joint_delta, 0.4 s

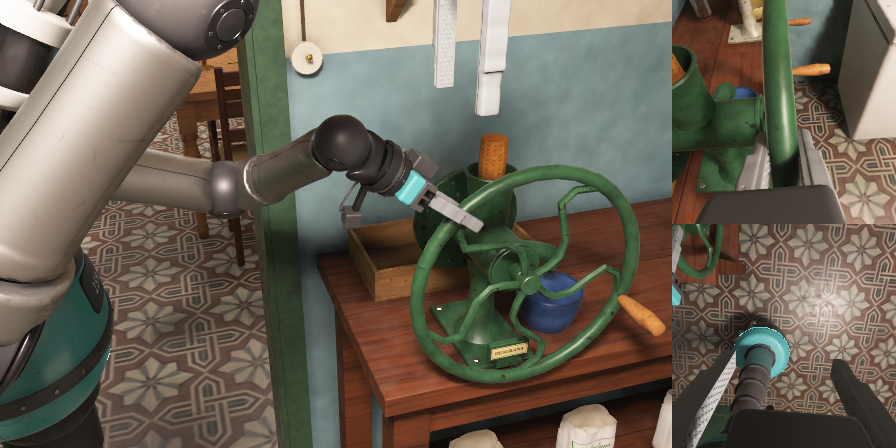R joints 143 6 -137 40 -31 111 -157, 440 -107 584, 0 0 -100, 0 -100 0, 80. L joints 55 29 -46 109 20 -90 49, 564 115 325, 80 3 -61, 3 -100 -2, 20. Torso joints 330. Camera 195 -621 743, 21 86 -46, 97 -25 -3

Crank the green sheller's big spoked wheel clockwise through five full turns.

R495497499491499503497500 L650397521185574581358480
